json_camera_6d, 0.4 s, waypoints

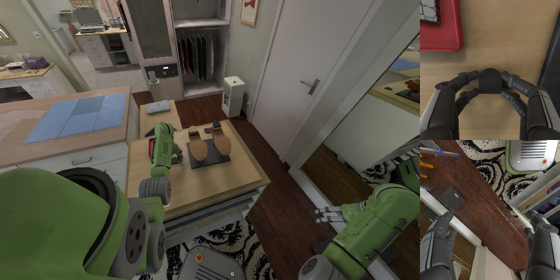R 528 343 578, 0 68 73, -94 -25 23, 126, tips 18 -74 147, 18 74 147, -18 74 147, -18 -74 147. L -226 127 882, 0 68 73, 96 -20 18, 37, tips 19 27 147, 18 -26 147, -18 -28 147, -18 29 147. Base. Head 20 47. Camera 756, 0 -68 -73
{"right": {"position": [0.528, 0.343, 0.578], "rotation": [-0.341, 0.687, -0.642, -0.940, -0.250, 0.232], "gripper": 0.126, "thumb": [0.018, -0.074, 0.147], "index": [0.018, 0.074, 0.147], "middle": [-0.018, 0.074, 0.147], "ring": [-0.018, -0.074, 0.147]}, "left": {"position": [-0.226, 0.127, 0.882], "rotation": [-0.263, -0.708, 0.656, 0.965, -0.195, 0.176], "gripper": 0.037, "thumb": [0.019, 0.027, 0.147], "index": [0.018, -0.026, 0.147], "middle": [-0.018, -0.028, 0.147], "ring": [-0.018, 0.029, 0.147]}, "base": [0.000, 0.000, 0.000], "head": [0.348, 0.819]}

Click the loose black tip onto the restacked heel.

{"right": {"position": [0.528, 0.343, 0.578], "rotation": [-0.341, 0.688, -0.641, -0.940, -0.249, 0.232], "gripper": 0.126, "thumb": [0.018, -0.074, 0.147], "index": [0.018, 0.074, 0.147], "middle": [-0.018, 0.074, 0.147], "ring": [-0.018, -0.074, 0.147]}, "left": {"position": [-0.227, 0.128, 0.883], "rotation": [-0.262, -0.708, 0.656, 0.965, -0.194, 0.176], "gripper": 0.019, "thumb": [0.018, 0.015, 0.143], "index": [0.018, -0.008, 0.141], "middle": [-0.018, -0.009, 0.140], "ring": [-0.018, 0.009, 0.141]}, "base": [0.000, 0.000, 0.000], "head": [0.347, 0.819]}
